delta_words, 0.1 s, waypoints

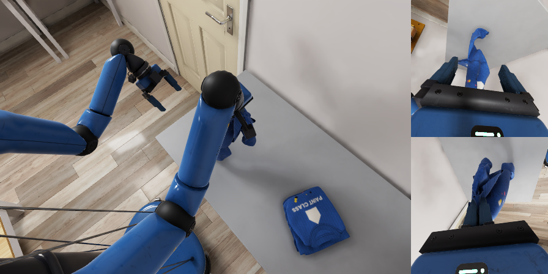R 37 575 362, 19 91 36, -76 37 -54, 8. L -201 709 514, 55 77 -33, 52 0 86, 94. Base. Camera 985, -8 90 44, 100 9 0

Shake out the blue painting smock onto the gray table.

R right 3 up 6 tipnear 1 ccw 8 tipright 3 close 4 L away 1 B500500500
